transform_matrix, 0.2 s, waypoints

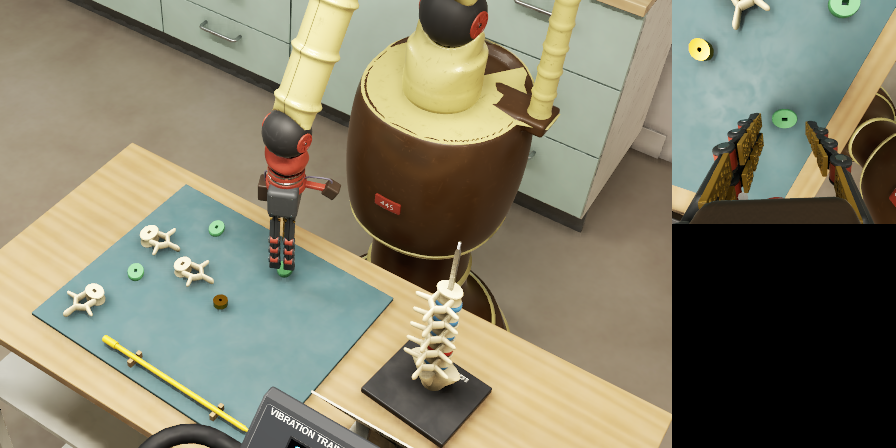R 486 -50 74, -1 0 -100, -89 -46 1, 53. Base. Camera 1500 678 1417, -60 -37 -72, -57 82 5
matrix: 0.459 -0.888 -0.010 0.486 -0.888 -0.459 -0.002 -0.050 -0.003 0.010 -1.000 0.074; gripper: 0.053
base: 0.000 0.000 0.000

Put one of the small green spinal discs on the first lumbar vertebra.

matrix: 0.455 -0.890 -0.011 0.486 -0.890 -0.455 -0.002 -0.050 -0.003 0.011 -1.000 0.072
